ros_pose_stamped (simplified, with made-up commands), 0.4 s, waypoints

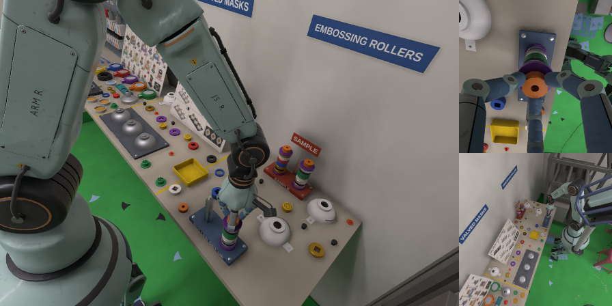R 313 -189 156, 1 -1 -100, -91 41 -1, 28, tips 0 -22 146, 18 10 146, -19 11 146. Base. Camera 24 -400 678, 57 51 -65, 73 -67 11
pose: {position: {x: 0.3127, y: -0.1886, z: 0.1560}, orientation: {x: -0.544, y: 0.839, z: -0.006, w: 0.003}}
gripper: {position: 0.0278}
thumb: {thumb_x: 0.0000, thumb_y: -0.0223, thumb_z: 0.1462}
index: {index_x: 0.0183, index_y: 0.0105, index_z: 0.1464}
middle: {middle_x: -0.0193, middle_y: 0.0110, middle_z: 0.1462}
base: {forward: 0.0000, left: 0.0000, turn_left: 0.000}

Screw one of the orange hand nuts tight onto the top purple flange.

pose: {position: {x: 0.3133, y: -0.1878, z: 0.1569}, orientation: {x: -0.729, y: 0.685, z: -0.008, w: 0.001}}
gripper: {position: 0.0379}
thumb: {thumb_x: 0.0000, thumb_y: -0.0286, thumb_z: 0.1464}
index: {index_x: 0.0246, index_y: 0.0138, index_z: 0.1467}
middle: {middle_x: -0.0243, middle_y: 0.0137, middle_z: 0.1465}
